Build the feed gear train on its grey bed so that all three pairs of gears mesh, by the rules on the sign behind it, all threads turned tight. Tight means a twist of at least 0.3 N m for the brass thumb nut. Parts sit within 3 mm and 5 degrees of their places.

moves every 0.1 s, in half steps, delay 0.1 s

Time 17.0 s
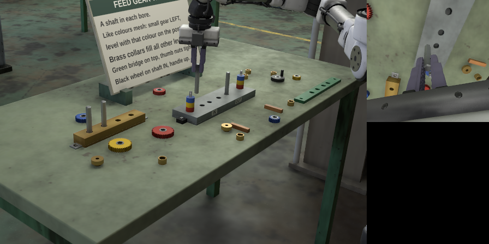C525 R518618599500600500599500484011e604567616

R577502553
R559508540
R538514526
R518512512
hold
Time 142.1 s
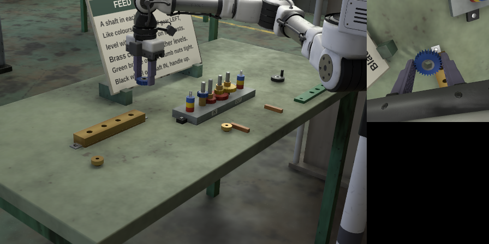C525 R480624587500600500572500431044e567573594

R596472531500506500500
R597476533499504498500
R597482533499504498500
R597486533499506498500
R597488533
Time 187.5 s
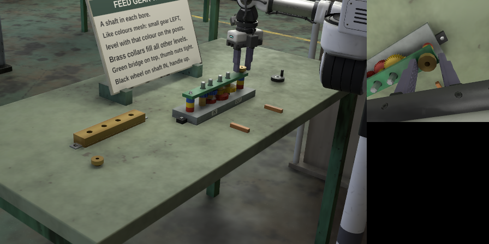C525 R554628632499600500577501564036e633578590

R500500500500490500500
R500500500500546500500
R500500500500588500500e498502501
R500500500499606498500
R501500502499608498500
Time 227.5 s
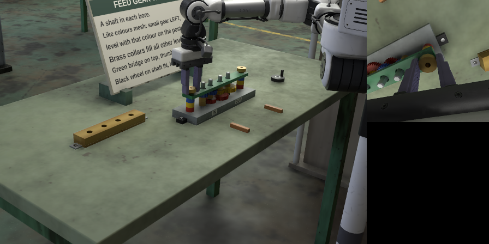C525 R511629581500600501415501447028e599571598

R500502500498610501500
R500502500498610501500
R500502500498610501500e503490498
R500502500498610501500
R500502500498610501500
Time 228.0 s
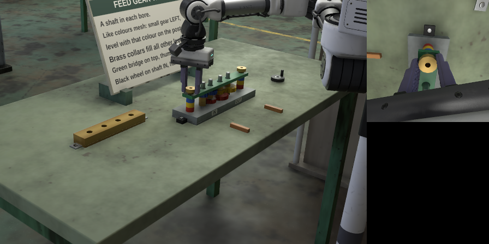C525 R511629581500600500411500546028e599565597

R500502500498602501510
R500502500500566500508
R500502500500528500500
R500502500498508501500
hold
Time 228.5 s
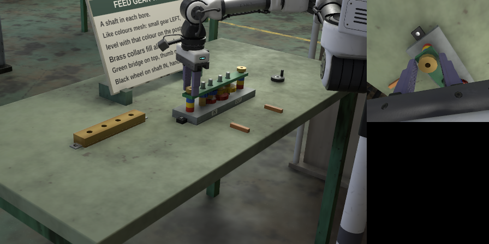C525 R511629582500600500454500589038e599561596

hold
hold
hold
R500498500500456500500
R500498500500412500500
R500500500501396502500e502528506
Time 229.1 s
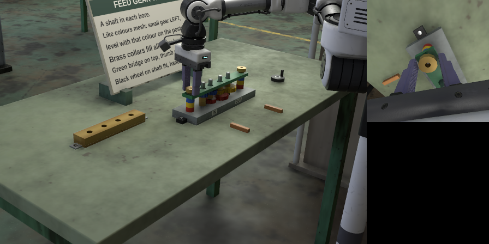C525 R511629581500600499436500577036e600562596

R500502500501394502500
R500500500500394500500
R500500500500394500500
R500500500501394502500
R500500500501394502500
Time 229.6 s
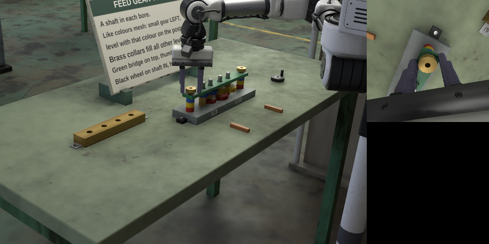C525 R511629581500600500401500488036e600568597

R500500500500394500500
R500500500500394500500
R500500500500394500500
R500500500500394500500
R500500500498394501500e499524503
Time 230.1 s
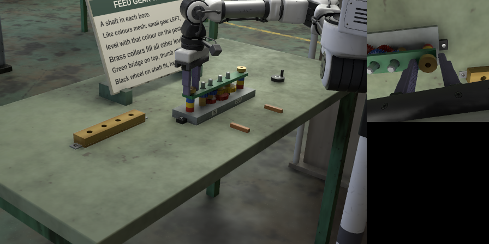C525 R511629581500600500456500410036e599572598

R500500500498394501500
R500500500501396502500
R500500500501396502500
R500500500500394500500
R500500500500394500500
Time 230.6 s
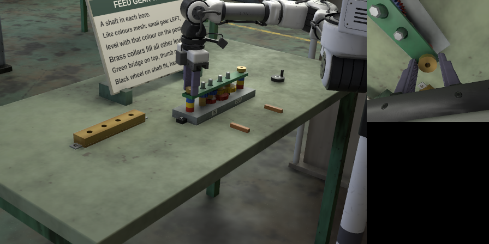C525 R511629581500600500551500414036e599576598

R500500500500394500500
R500500500498394501500
R500500500498394501500
R500500500500394500500
R500500500501394502500
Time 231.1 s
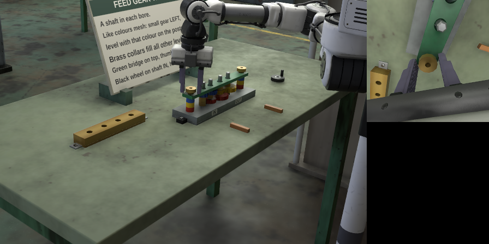C525 R511629581500600500600500496036e599578599

R500500500501402502500
R500502500500438500500
R500502500
hold
R500500500500500500463
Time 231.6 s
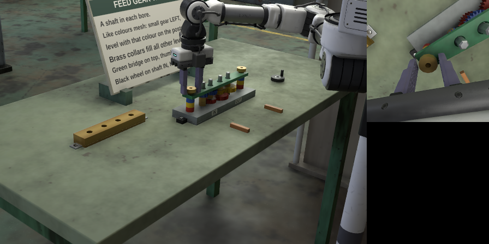C525 R511629581500600500586500551036e599580599

hold
hold
hold
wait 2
R500500500500508500500
R500500500500544500500e500502500
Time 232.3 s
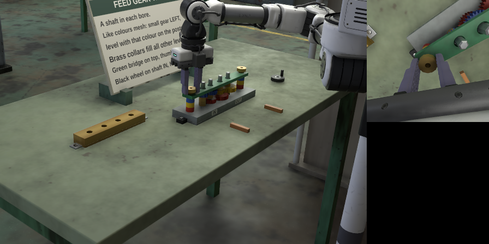C525 R511629581500600500586500551028e599580599

R500500500500580500500
R500500500500596500500
R500500500500600500500
R500500500499602498500
R500500500499602498500e500498500
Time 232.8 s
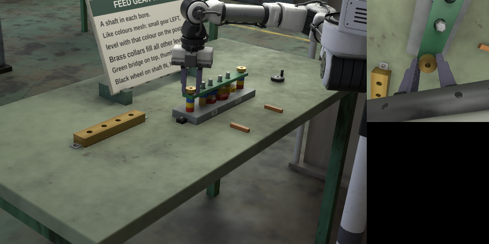C525 R511629581500600500597500476028e599578599

R500500500499602498500
R500500500499602498500
R500500500499602498500
R500500500499602498500
R500500500499602498500
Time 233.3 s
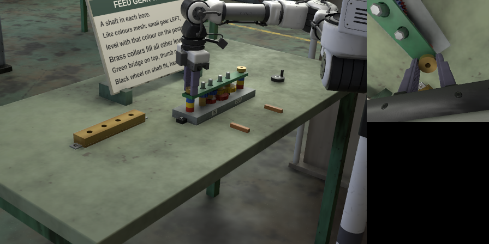C525 R511629581499600500536501407028e600576598

R500500500499600498500
R500500500499600498500e497494499
R500500500497602499500
R500500500497602499500
R500500500497602499500
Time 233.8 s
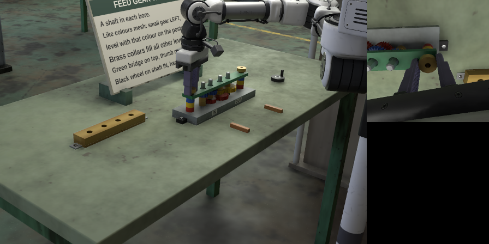C525 R511629581500600501445501417028e600573598

R500500500497602499500
R500500500497594499500
R500500500497560499500
hold
hold
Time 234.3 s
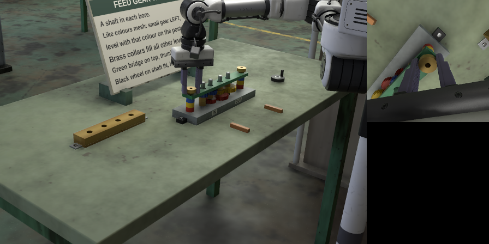C525 R511629581500600501404500473028e600569598

hold
R500500500498504501512
hold
hold
hold
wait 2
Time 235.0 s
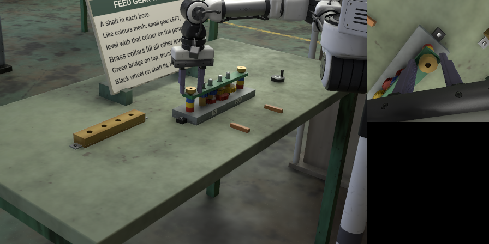C525 R511629582500600500403500475040e600569598

R500488500
R502466499e499492498
R518450510500494500525
R546446527500486500500
R573462543500478500500
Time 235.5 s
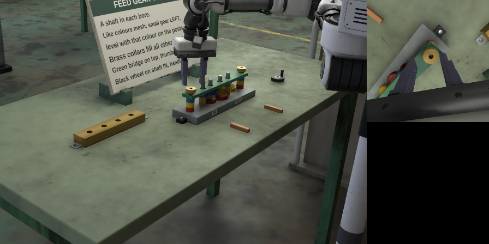C525 R514621583500600500404500472043e602567597

R589488550499472498500
R592508555500470500500
R591516560500470500500
R589518564500470500500
R585518569500470500500
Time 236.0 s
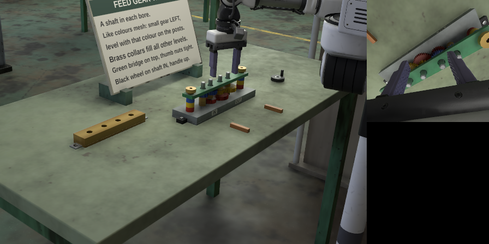C525 R538620598500600500415499448065e625569592

R581518574500470500500
R577518579502470499500
R573518584502470499500
R569518584500470500500
R565516589500470500500
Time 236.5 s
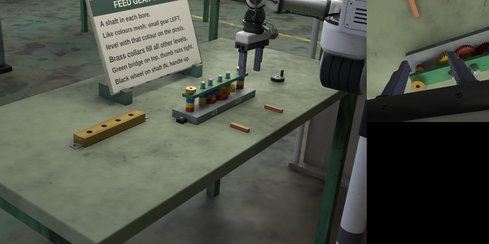C525 R559625619500600500432500426065e641575585

R561516591502468499500e508516495
R558518594502468499500e501518502
R558516594501470502500
R558516594503470501500
R557520592502470499500
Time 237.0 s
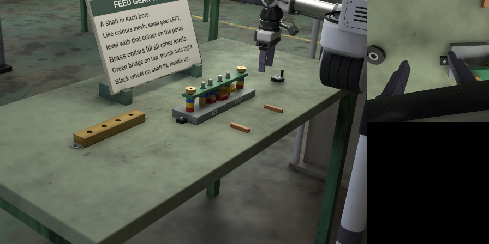C525 R576630644499600499456499410065e643579584

R555518593502470499500
R555518593503470501500
R546518580503474501500
R534522557502482499500
R519520533502490499500
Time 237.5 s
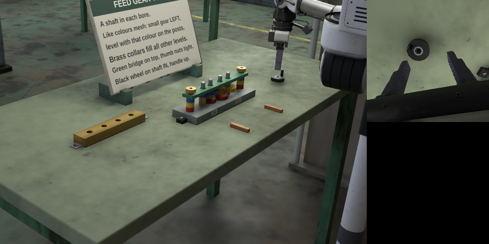C525 R591635666500600499480499402065e637581588

R505510516
hold
hold
hold
R498512501
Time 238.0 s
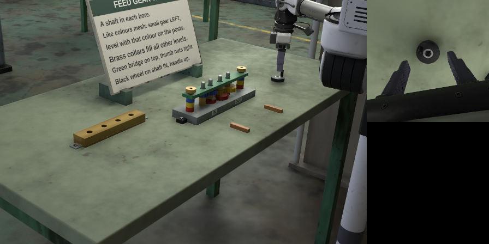C525 R593637669500600500483500401065e634582590

R497528499
R497538499
R498540501501498502500
R500536500
R500532500500500500460
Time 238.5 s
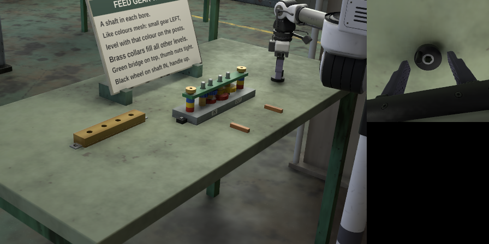C525 R592645670500600500484500401065e634585590

R500518500500502500460
R500506500500500500460
R500500500500500500460
R500500500500500500460
R500500500500500500490
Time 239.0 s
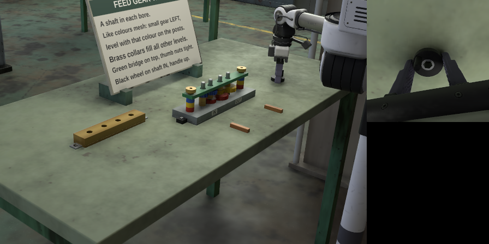C525 R592649669500600500484500401048e634588589

R500500500500500500490
R500500500500500500490
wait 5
R500478500
R495454496500498500500
R481432481500490500500
R466422462500480500500
R450430449500470500500
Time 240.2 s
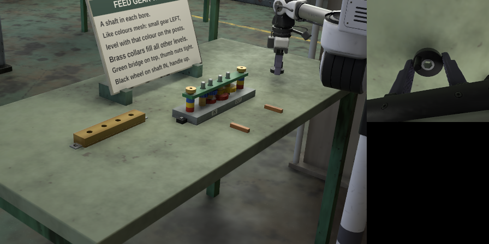C525 R589638667500600500489500401048e635583589

R439446439500464500500e510482494
R436458434500462500500
R435464432500462500500
R435464432499462498500
R433466433497462499500
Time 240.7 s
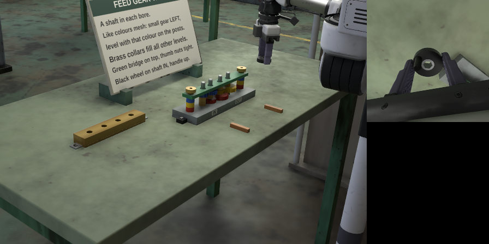C525 R573625650500600501522501403048e638577587

R433466433498462501500
R435466432500462500500
R435468432500462500500
R433472433498462501500
R434476435498464501500
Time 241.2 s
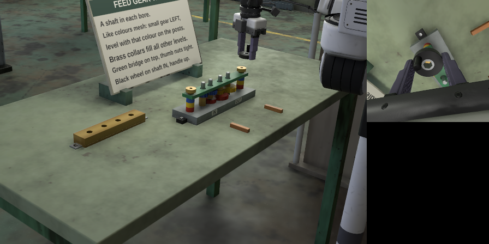C525 R555616632500600501555500417048e634573589

R436478434500464500500e469466508
R436482434500462500500e467462507
R436484434500462500500
R434488435500462500500
R436494434500462500500
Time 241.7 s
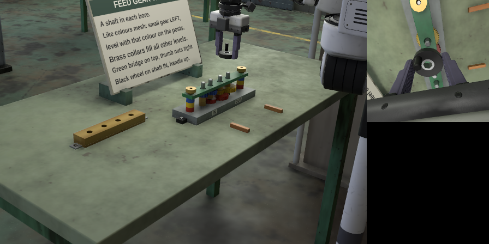C525 R537612614500600501581500441048e625566592

R436504434498464501500
R439516439498466501500
R460532459500476500500
R481538479500488500500
R494524494
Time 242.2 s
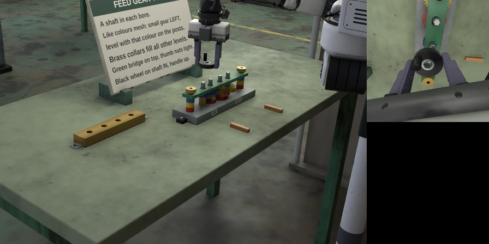C525 R523616599500600500594500467048e612568596

R499508498
hold
R500498500
R499498498500500500505
R496506486
R493514474
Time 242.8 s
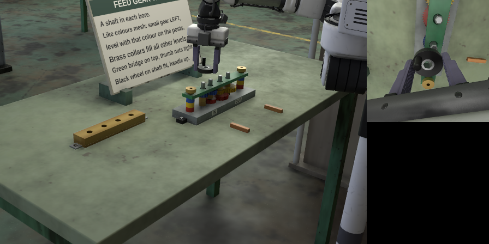C525 R522619599500600500595500467048e612569596

R493518474
R493516478
R497516488
R500516496
R500518500
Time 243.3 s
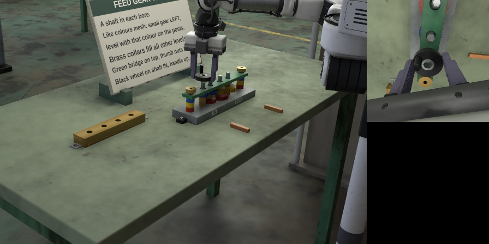C525 R520623593500600500595500467048e610571597

R500518500
R500518500
R500516500
R500510500
hold
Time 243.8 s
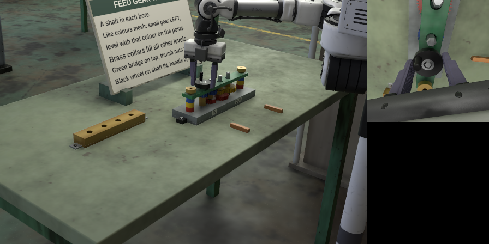C525 R520628593500600500595500467048e610574597

hold
R500500500500502500512
hold
hold
hold
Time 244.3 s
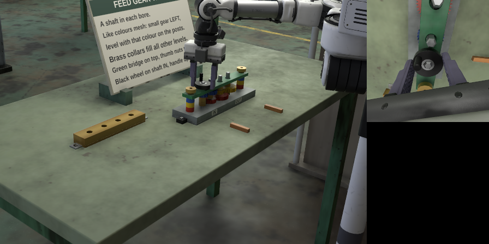C525 R520629593500600500594500467049e610574597

hold
hold
R500490500
R500470500
R503444498
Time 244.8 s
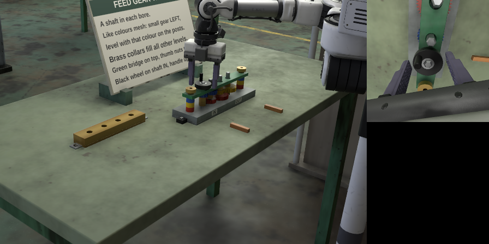C525 R520627593500600500594500467060e610573597

R507422493
R521414484500500500530
R537418472
R542434466
R535452470
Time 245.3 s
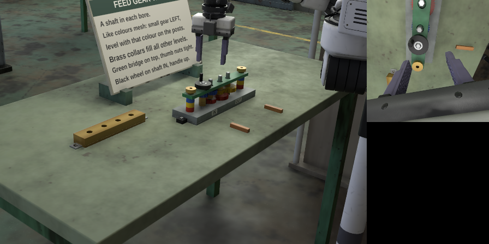C525 R526607589499600500594501466061e614564594

R523472480
hold
R502498499
hold
hold
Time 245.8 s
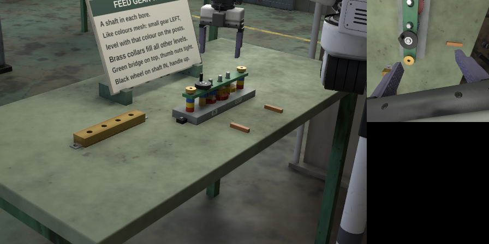C525 R530601585500600500594500467090e618560592

hold
hold
hold
hold
hold
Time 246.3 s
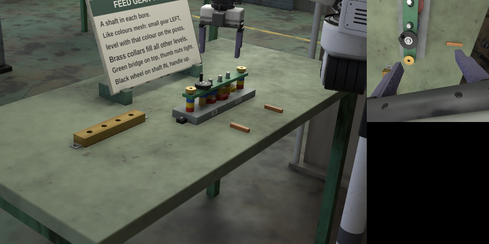C525 R530601585500600500594500467090e618560592

done
